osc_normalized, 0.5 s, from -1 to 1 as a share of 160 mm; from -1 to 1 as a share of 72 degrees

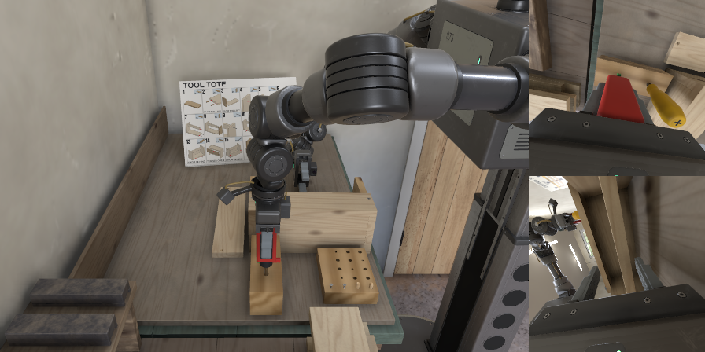R 418 -165 96, 4 100 -9, 0 -9 -100, 62. L 548 182 174, 2 0 -100, -3 -100 0, 42. Base. Camera 585 860 741, -4 -86 -51, -100 4 1

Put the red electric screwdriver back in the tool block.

[0.000, 0.000, 0.000, 0.000, 0.000, 0.000, -0.14, 0.003, 0.000, -0.012, 0.000, 0.000, 0.000, -0.16, 0.000, 0.000, 0.000]
